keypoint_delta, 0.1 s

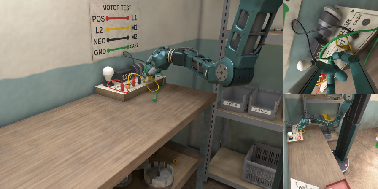R 18 276 1067, -64 64 43, 51 77 -39, 21, tips 0 30 106, 12 7 150, -11 6 149. Base. Camera 359, 0 34 94, 100 -1 0

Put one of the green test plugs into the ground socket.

R500508501508512494493489505t500500500i482489487m517489488 B500500500
